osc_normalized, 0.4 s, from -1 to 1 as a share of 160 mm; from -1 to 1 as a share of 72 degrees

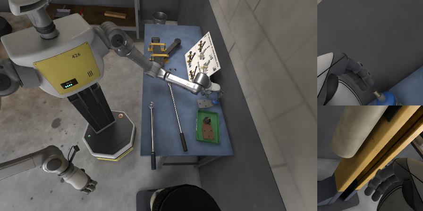R 486 -226 146, 0 0 -100, 99 17 0, 43, tips 14 21 134, 25 81 135, 7 80 136, -11 81 131. L 536 731 106, 12 17 -98, -61 -76 -21, 65, tips 12 -10 134, 25 -91 135, 7 -91 135, -11 -44 71. Base. Camera 713 -31 1025, -35 36 -87, 64 77 7

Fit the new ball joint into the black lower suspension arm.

[0.000, 0.001, 0.000, 0.000, 0.000, 0.000, 0.17, 0.000, 0.000, 0.000, 0.000, 0.000, 0.000, 0.000, 0.000, 0.000, 0.000, 0.000, 0.000, 0.062, 0.089, -0.255, 0.000, 0.000, 0.000, -0.26, 0.000, 0.000, 0.000, 0.000, 0.000, 0.000, 0.000, 0.000, 0.000, 0.000, 0.000, 0.000, 0.000, 0.000, 0.000]
